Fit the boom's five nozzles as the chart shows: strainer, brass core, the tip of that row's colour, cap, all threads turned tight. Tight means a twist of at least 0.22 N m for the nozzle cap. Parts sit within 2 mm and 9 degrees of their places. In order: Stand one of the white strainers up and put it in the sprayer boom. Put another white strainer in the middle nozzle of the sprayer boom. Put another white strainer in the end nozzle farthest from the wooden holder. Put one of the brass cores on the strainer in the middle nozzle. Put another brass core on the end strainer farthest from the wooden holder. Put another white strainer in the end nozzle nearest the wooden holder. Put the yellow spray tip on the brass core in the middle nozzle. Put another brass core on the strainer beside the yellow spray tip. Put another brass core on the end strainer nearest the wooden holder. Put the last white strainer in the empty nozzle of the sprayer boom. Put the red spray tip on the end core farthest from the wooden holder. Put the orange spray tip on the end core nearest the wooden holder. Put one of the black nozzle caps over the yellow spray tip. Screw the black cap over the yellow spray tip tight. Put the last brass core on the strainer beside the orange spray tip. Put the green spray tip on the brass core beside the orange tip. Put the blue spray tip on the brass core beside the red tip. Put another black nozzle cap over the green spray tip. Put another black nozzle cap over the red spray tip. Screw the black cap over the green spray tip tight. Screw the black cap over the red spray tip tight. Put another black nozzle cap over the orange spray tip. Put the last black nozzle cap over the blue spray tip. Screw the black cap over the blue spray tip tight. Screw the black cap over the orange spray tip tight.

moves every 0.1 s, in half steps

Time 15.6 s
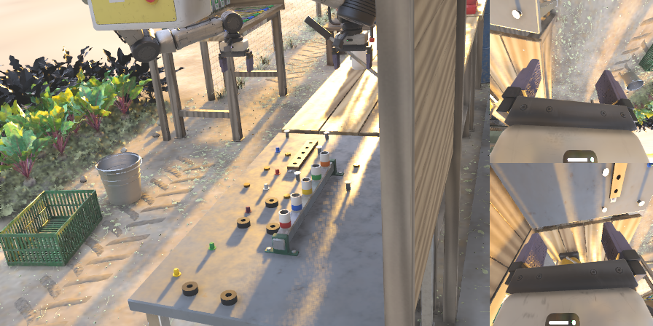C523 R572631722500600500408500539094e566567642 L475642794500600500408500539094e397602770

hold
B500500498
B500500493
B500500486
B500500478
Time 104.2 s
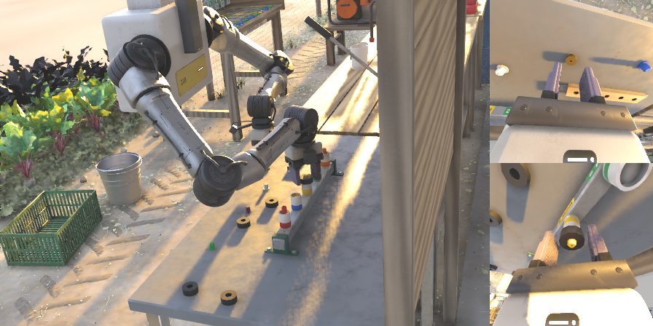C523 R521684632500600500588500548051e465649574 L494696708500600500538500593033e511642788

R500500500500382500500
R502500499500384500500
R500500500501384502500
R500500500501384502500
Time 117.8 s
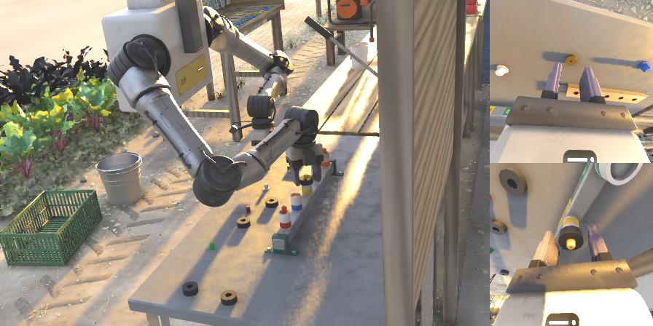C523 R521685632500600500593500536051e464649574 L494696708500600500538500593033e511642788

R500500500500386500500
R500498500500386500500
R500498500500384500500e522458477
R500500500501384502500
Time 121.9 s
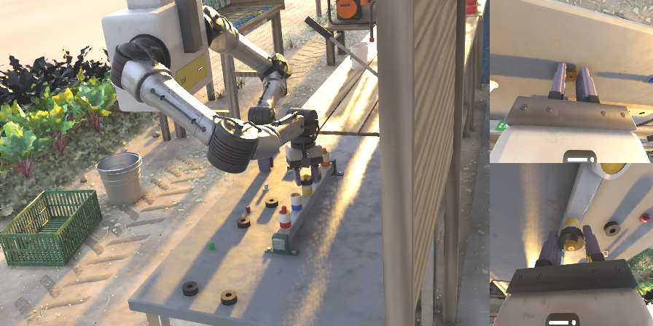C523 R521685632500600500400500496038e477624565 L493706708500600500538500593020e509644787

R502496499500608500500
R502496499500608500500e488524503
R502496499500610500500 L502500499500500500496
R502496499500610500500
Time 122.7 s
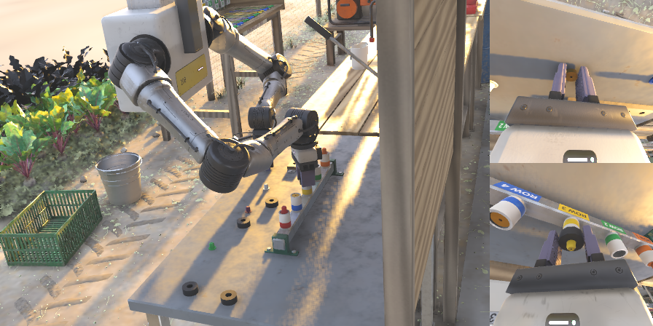C523 R521685632500600500484500599038e471637568 L493706708500600500538500593019e509644787

R502496499500610500500
R502496499500608500500
R502496499500608500500
R501496497500608500500
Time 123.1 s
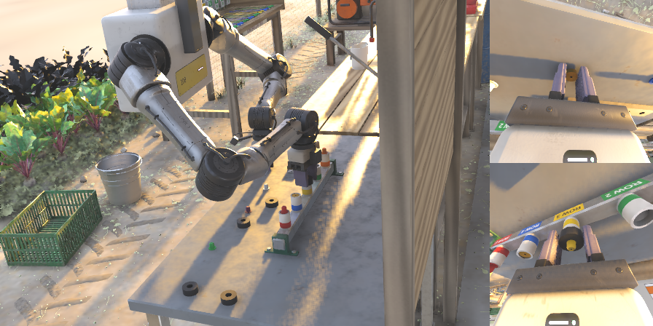C523 R521685632500600500566500575038e467644571 L493706708500600500538500593019e509644787

R501496497500606500500e482530519
R501496497500592500500
R501494497500574500500
R501494497500558500500
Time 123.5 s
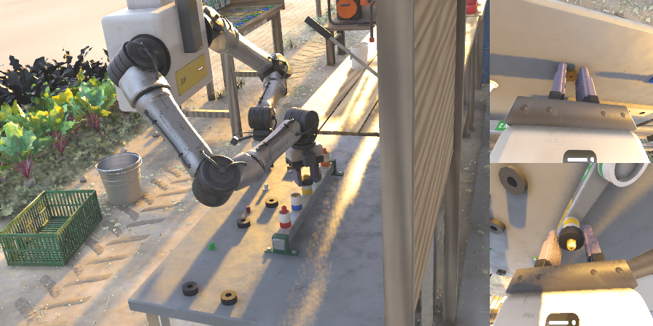C523 R521685632500600500597500524038e464650575 L493706708500600500538500593019e509644787

R502496499500548500500
R500498500500538500500
R501498502500532500500
R501498502500522500500
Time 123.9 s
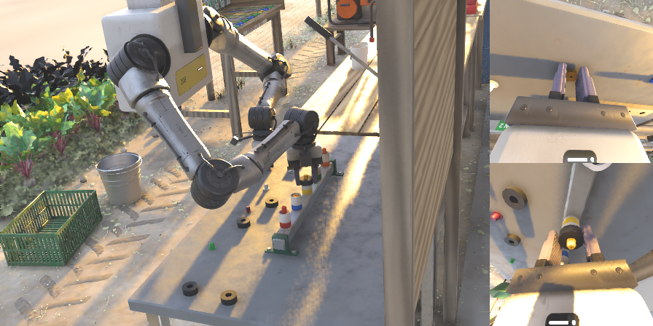C523 R521685632500600500600500500038e462653577 L493706708500600500538500593019e509644787

hold
hold
R501498502500502500512
hold
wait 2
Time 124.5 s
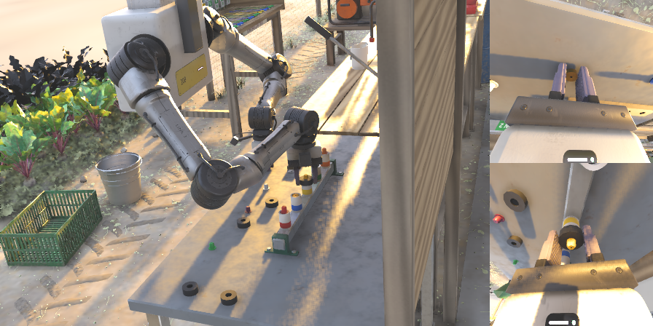C523 R521685632500600500600500498037e462653578 L493706708500600500538500593019e509644787

hold
hold
R499502498 L499496498
L500484500
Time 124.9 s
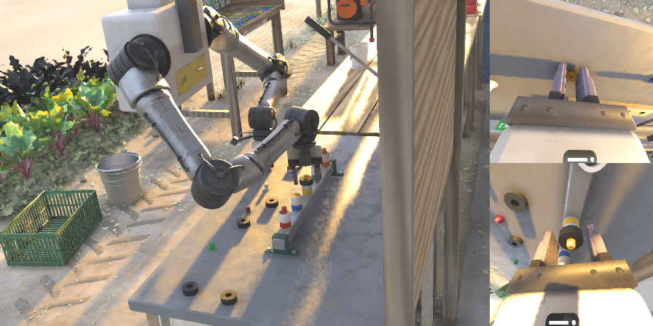C523 R521685632500600500600500498049e462653578 L493706708500600500538500593019e509644787

L501470497
L509454487
R500496500500500500478 L518446472
R499480498e507490492 L536450448
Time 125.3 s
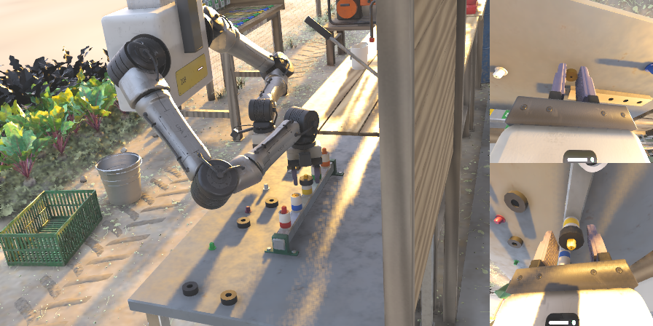C523 R521685632500600500600500498049e462653578 L494699707500600500538500593019e512643785

R498462496499498498500e517474479 L548462427
R483452486499490498500e514454454 L557466417
R462452474500480500500e501442436 L558468414
R439470464501470502500e473454431 L555468418
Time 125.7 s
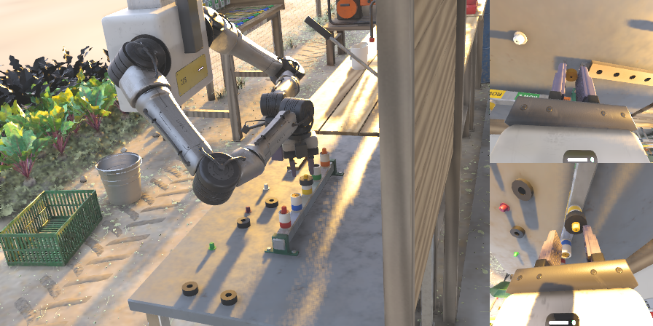C523 R518676629501600500600499505034e464645569 L506690690500600500538500593019e521645770

R425494457501464502500e449472437 L555470418
R420516455501462502500 L555468418
R422524454501462502500 L555468418e535486422
R424528454500462500500 L557468417e533480423
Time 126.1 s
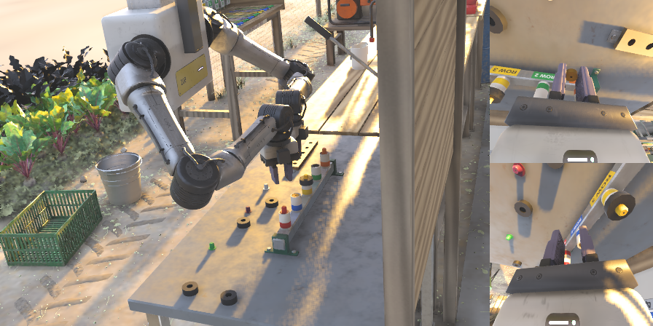C523 R502677620500600500595500531027e451641557 L517684673500600500538500593019e528643754

R423528452500462500500 L556472420
R421530453500462500500 L548480427
R422530454501460502500 L541488440
R422530454500460500500 L531494457
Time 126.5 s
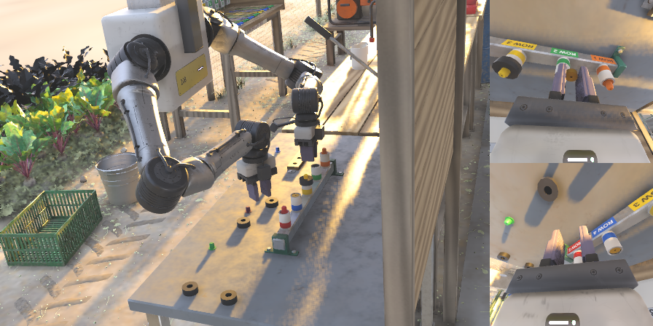C523 R486683611500600500583499556027e434635547 L527679658500600501538500593019e533640739

R424530454500462500500 L522496470
R424530454498462501500 L509500485
R422530454498462501500 L502500495
R422528454500462500500
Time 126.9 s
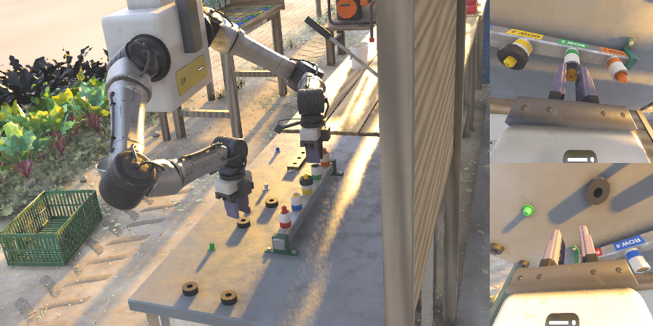C523 R470690601500600500564500577027e418627540 L530679654500600500538500593019e533639735

R425528455501462502500
R433524460501466502500
R445520466500472500500
R461514476500480500500
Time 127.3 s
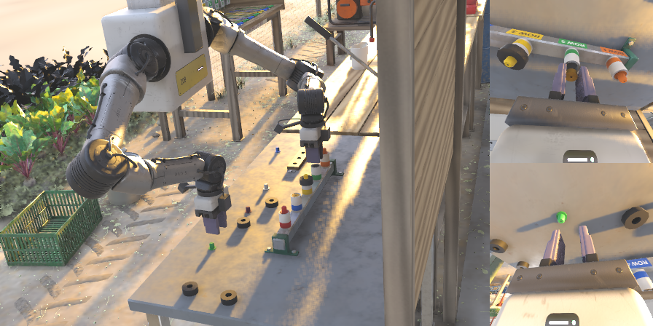C523 R456695593500600500544500590027e405617537 L530679654500600500538500593019e533639735

R473512484500486500500
R488506492
hold
hold
hold
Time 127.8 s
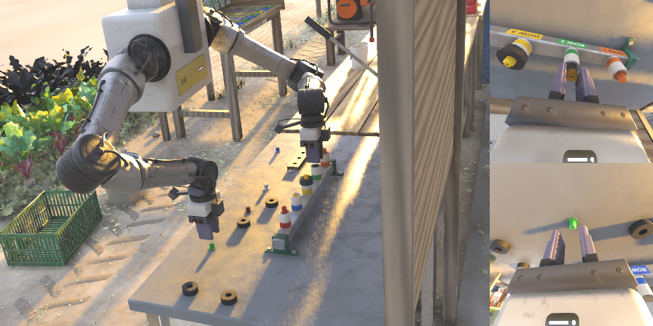C523 R452696591500600500538500592027e402614537 L530679654500600500538500593019e533639735

hold
hold
R500502500
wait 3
R501514502 L500508500
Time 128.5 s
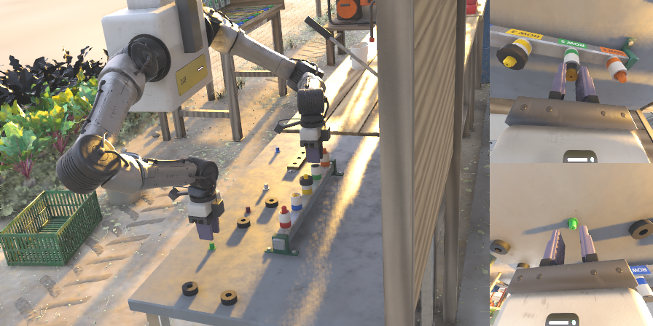C523 R452696591500600500538500592027e402614537 L530679654500600500538500593019e533639735

R502530505 L500516500
R502538505 L501518502
R501538502 L501514502
R500528500 L500512500498500501500
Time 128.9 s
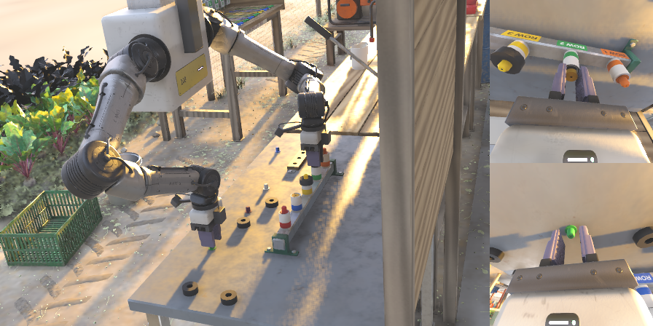C523 R453703591500600500538500592027e404619538 L530682654500600500538500593019e532640735

R500520500 L497510499
hold
hold
L502500499
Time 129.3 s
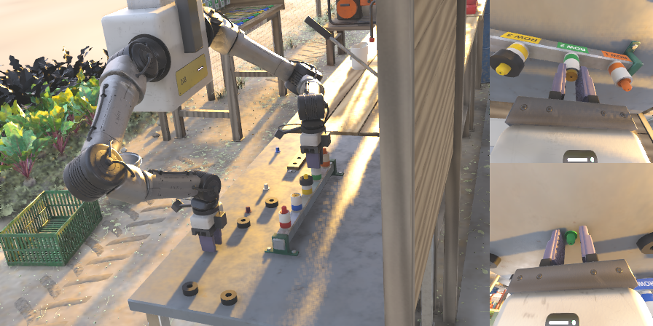C523 R453706591500600500538500592027e404620538 L530683654500600500538500593019e532641736

R500500500500500500482 L502500499500500500510
hold
hold
hold
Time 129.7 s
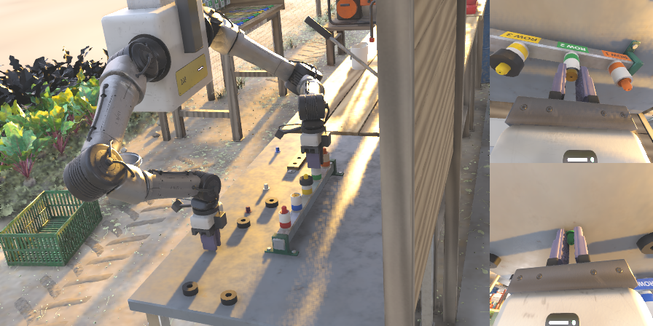C523 R453706591500600500538500592012e404620538 L530683654500600500538500593019e532641736

hold
hold
R500500500500500500497
R500500500500500500497
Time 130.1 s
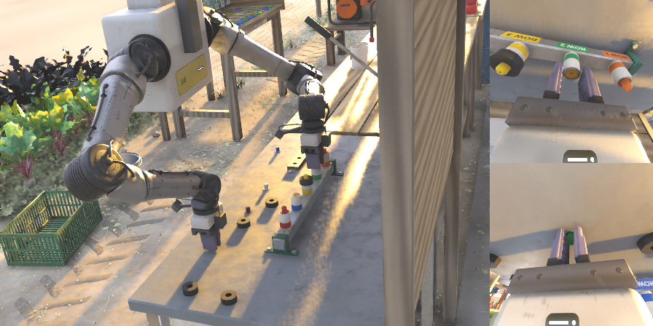C523 R453706591500600500538500592012e404620538 L530683654500600500538500593029e532641736

R500492500500500500497 L497494508
R500476500500500500497 L494484520
R509458505500500500497 L487482543
R524446520500500500497 L481490568
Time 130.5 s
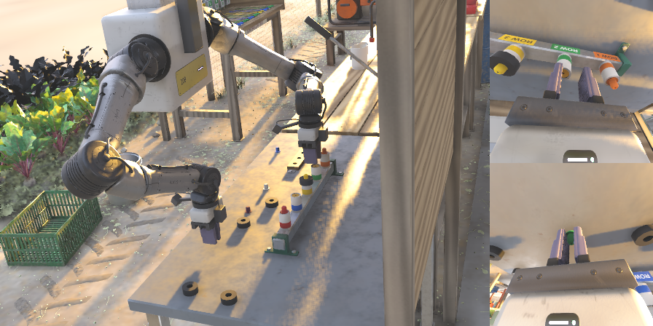C523 R454700592500600500538500592012e404618538 L528680660500600499538501593029e532640740

R547450540500500500497 L475504590
R571460560500500500497 L472512603e486494599
R585470571500500500497 L470518608
R591472573500500500497 L470522608
